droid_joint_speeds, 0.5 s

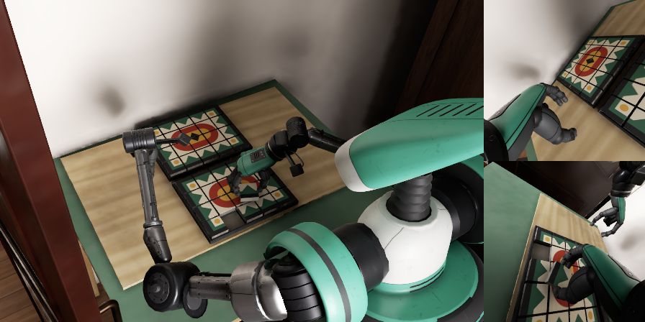R joints 55 22 -51 107 53 -76 -5, 473 54 69, 2 1 -100, 39 92 2, 45, tips 15 16 124, 24 76 125, 7 76 125, -10 42 56, -22 42 51. L joints 55 35 -22 85 48 -78 -5, 649 257 103, 1 -1 -100, -93 37 -1, 57, tips 15 -10 124, 24 -82 125, 6 -83 125, -10 -40 66, -22 -39 59. Torso joints 183. Base. Camera -202 570 1070, 56 -40 -72, -52 -85 7

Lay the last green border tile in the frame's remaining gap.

[0.13, -0.31, -0.18, -0.27, 0.32, -0.04, -0.58, 0.69, 0.000, 0.000, 0.000, 0.000, 0.000, 0.000, 0.000, 0.000, 0.000, 0.000, 0.000, 0.000, 0.000, 0.000, 0.000, 0.17, -0.03, -0.01, -0.26, -0.38, -0.01, 0.47, 0.40, 0.000, 0.000, 0.000, 0.000, 0.000, 0.000, 0.000, 0.000, 0.000, 0.000, 0.000, 0.000, 0.000, 0.000, 0.000, 0.000, 0.000, 0.000, 0.000]
